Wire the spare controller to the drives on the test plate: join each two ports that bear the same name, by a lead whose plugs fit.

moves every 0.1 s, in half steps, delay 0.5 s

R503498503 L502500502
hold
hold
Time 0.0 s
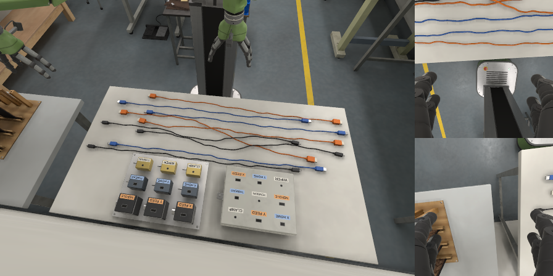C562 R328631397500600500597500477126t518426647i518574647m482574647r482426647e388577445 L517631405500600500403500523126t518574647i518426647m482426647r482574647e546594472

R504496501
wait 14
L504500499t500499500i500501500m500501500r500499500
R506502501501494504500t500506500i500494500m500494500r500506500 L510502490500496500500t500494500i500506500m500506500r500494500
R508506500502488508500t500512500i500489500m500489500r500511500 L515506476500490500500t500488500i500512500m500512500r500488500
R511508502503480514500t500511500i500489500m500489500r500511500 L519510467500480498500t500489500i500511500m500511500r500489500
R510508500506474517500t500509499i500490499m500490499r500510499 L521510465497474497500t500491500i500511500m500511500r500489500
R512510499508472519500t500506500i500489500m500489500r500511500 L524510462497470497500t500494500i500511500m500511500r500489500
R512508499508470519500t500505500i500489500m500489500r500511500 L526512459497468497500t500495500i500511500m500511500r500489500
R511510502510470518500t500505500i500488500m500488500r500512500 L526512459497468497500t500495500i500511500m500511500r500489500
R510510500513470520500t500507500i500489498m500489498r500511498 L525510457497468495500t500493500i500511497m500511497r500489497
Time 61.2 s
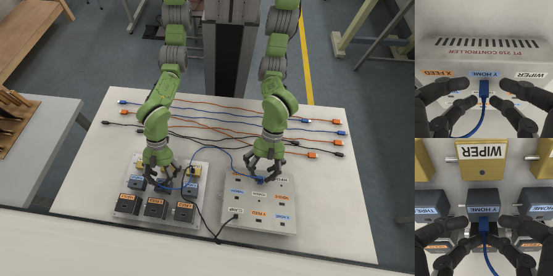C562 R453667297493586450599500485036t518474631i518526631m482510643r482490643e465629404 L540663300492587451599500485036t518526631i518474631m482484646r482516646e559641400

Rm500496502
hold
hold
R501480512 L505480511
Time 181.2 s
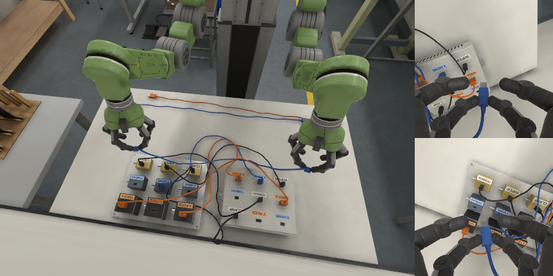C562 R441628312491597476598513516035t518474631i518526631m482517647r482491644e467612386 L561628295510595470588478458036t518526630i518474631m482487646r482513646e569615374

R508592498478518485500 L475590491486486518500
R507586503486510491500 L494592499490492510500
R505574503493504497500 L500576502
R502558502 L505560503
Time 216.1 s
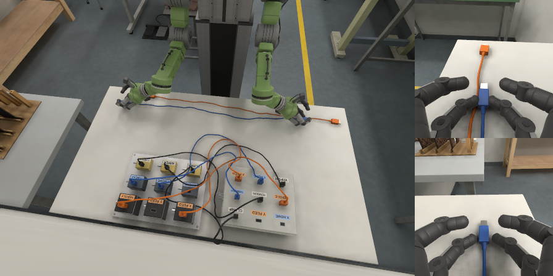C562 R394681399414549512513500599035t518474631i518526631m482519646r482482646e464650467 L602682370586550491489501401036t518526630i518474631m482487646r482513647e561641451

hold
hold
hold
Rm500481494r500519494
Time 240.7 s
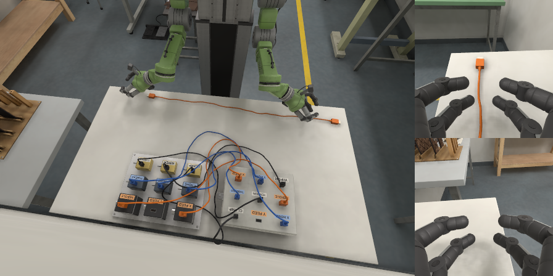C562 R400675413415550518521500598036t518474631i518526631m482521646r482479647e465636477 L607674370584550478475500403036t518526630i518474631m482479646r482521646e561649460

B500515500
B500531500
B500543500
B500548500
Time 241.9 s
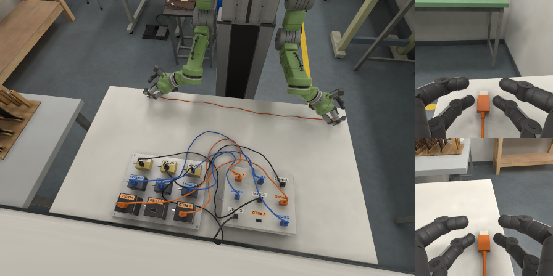C562 R429674408415549518521500598036t518474631i518526631m482521646r482479647e492636473 L636676366583551478475500403036t518526630i518474631m482479646r482521646e588649456

hold
R504498499
hold
hold
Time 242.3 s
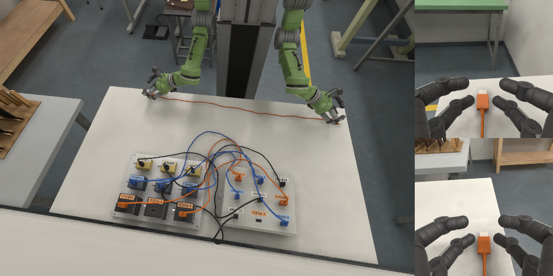C562 R425675409416551518521500598036t518474631i518526631m482521646r482479647e491636473 L633674366584550478475500403036t518526630i518474631m482479646r482521646e587649456

hold
R500518500 L498516500
R500534500e499524496 L500534500e500500500
R500532500e500518500 L500534500e500506500
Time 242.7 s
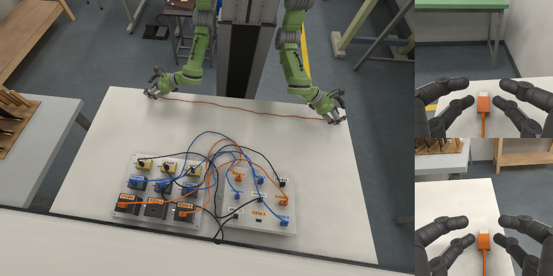C562 R427675408415550518521500598036t518474631i518526631m482521646r482479647e492636473 L634675366584550478475500403036t518526630i518474631m482479646r482521646e587649456

R500522500 L498522500
R500514502 L498512500
R500506500
hold
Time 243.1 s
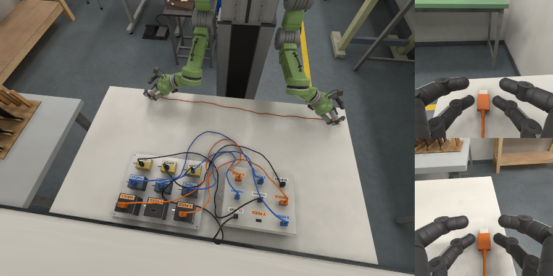C562 R426678408415550518521500598036t518474631i518526631m482521646r482479647e492638472 L634678366584550478475500403036t518526630i518474631m482479646r482521646e587650456

hold
hold
L500500500m500520496r500480496
Lm500521495r500479495
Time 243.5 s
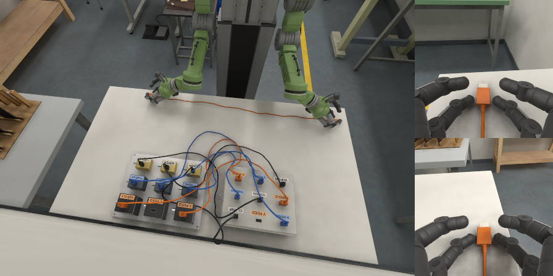C562 R426682408415550518521500598036t518474631i518526631m482521646r482479647e492639472 L634681366584550478475500403036t518526630i518474631m482479646r482521646e587651456

Lm500521493r500479493
Lm500525489r500475488
hold
Lm500524489
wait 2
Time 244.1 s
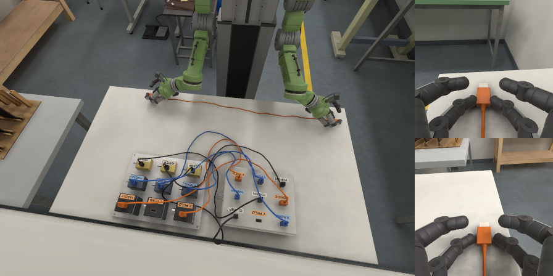C562 R426682408415550518521500598036t518474631i518526631m482521646r482479647e492639472 L633681366584550478475500403036t518526630i518474631m482483647r482516647e588651456

hold
Rm500481497r500520495
Rm500479495r500521494
Rm500479493r500521493
Rm500475488r500524489
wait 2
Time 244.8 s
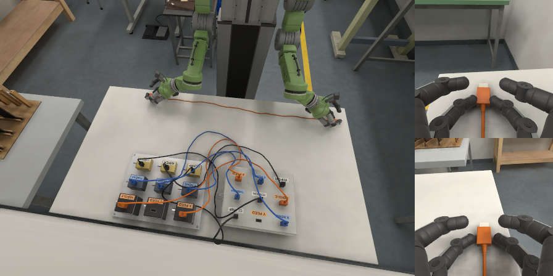C562 R426682408415550518521500598036t518474631i518526631m482521646r482479647e492639472 L634681366584550478475500403036t518526630i518474631m482484647r482516647e587651456

Rm500476489
hold
hold
R503482493500502498500 L496482493
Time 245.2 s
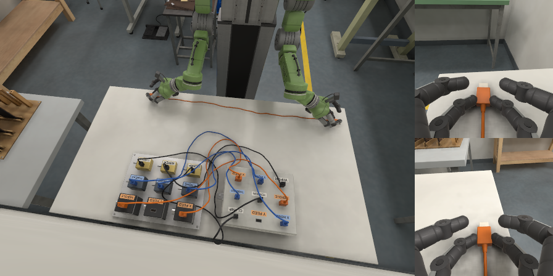C562 R426682408415550518521500598036t518474631i518526631m482516647r482484646e492639472 L634681366584550478475500403036t518526630i518474631m482484647r482516647e588651456

R502462483497504497500e496506484 L491462486497496505500
R503446469490508494500e495516468 L483444471492490512500
R502440456483514489500e492518448 L477434460489484517500
R501436442478518486500e490510428 L468432450486480522500
R501438434476520483500 L462436443485480524500
R502442428476520483500 L459440438483478524500
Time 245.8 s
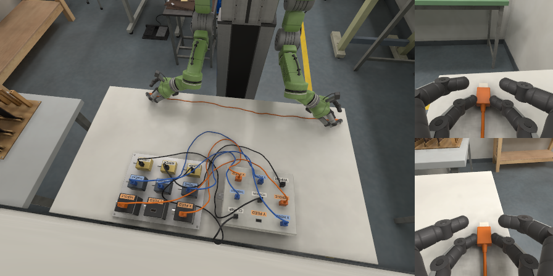C562 R427679407416551519522500598036t518474631i518526631m482516647r482484646e491639471 L633679365584550478475499403036t518526630i518474631m482484647r482516647e588650456

R502446426476520483500 L459444438483478526500
R503450425476522483500 L457448436483478526500
R503452425476520483500 L455452436483478526500
R503456423476520483500 L453454437483478526500
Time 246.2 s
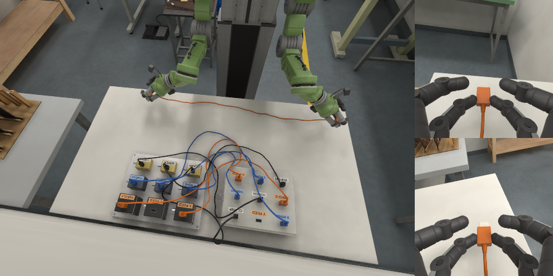C562 R427667397423560520533511594036t518474631i518526631m482516647r482484646e490642461 L627666356579560483488488401036t518526630i518474631m482484647r482516647e587649443

R503458423476520483500 L453456437483478524500
R505460423474520483500 L450458435483478524500
R505462423474520483500 L448460436483478526500
R507462421474518483500 L447462438481478527500
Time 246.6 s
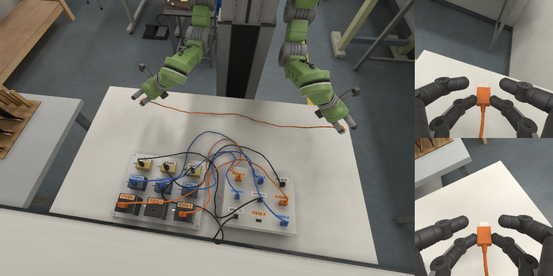C562 R428656381434573519549522584036t518474631i518526631m482516647r482484646e486637442 L618655342569572488508476403036t518526630i518474631m482484647r482516647e584643422

R507462421474518483500 L445462439481478527500
R509466422473520481500 L443466439483478526500
R511468422473520481500 L441466440483478526500
R512468419474520483500 L437468440481478527500
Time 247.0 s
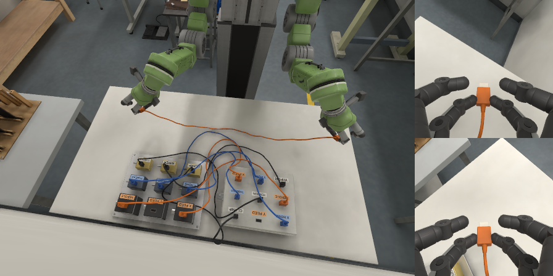C562 R430647361448585514566529569036t518474631i518526631m482516647r482484646e480626420 L605645326555583489532467411036t518526630i518474631m482484647r482516647e581630400

R512470419474520483500 L436472443481480525500
R516470418474520483500 L432474446481480525500
R519472420474518483500 L430474446481478527500
R521474419474518483500 L428476447481478527500
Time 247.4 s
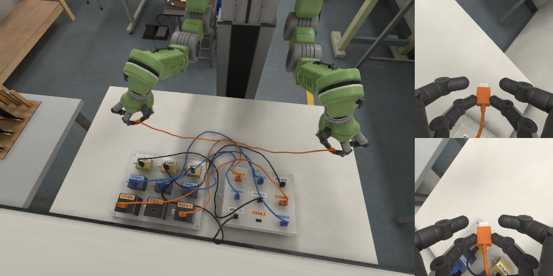C562 R432640343461592504579531553036t518474631i518526631m482516647r482484646e475618406 L592638312540591487553465423036t518526630i518474631m482484647r482516647e578618387

R523476419474520483500 L425480449481478527500
R525478419474520483500 L423482450481478527500
R528480418474520483500 L423484450481478527500
R530484417472520484500 L421488450481478527500
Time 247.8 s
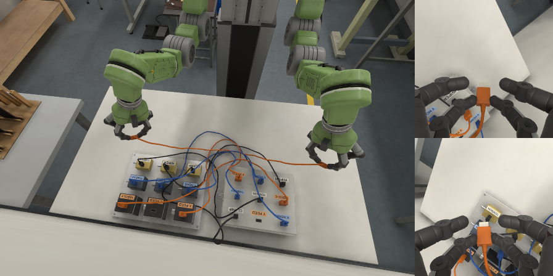C562 R435634324473596492590528534036t518474631i518526631m482516647r482484646e471613393 L577632299526595480571467437036t518526630i518474631m482484647r482516647e574613376

R530490417472520484500 L421494450481478527500
R530500417472520484500 L421504450480478527500
R529512420472520484500 L423520452479478525500
R527540430471520482500 L436548461480478527500
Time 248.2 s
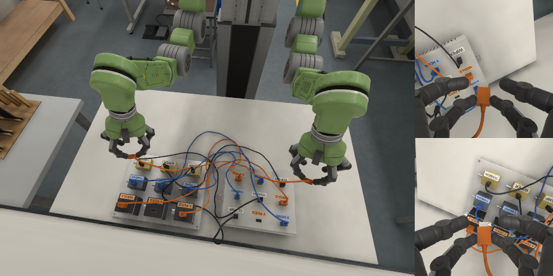C562 R440630308481596480596522518036t518474631i518526631m482516647r482484646e469613383 L562628288514595473584474452036t518526630i518474631m482484647r482516647e570612368

R522568446474520483500 L453576472481480527500
R515590468479516488500 L472598484484484520500
R509596486484510491500 L486602493489490513500
R505592497 L496596499494496508500
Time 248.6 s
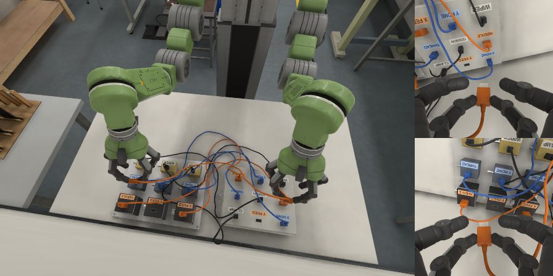C562 R446628289489593465599512500036t518474631i518526631m482516647r482484646e469611375 L545628276502593462594486470036t518526630i518474631m482484647r482516647e564612362

R502576502 L500578502
R503558505 L503558503
R503538503e501512506 L503542503e505496513
R503522503 L503524503
